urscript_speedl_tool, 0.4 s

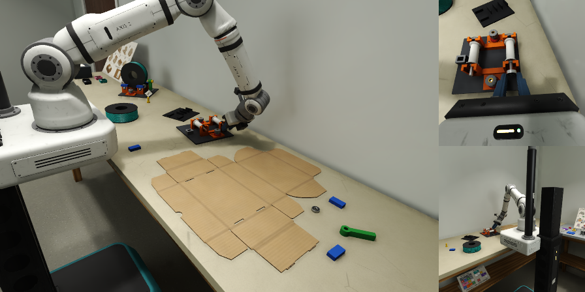R 54 436 1006, -39 70 60, 84 0 54, 21. Base. Camera 1294, 2 46 89, 100 -5 0

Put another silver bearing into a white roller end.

speedl(in_tool([0.004, 0.000, 0.006, 0.00, 0.00, 0.00]), a=5)
rq_move(255)
set_base([0.000, 0.000, 0.000])
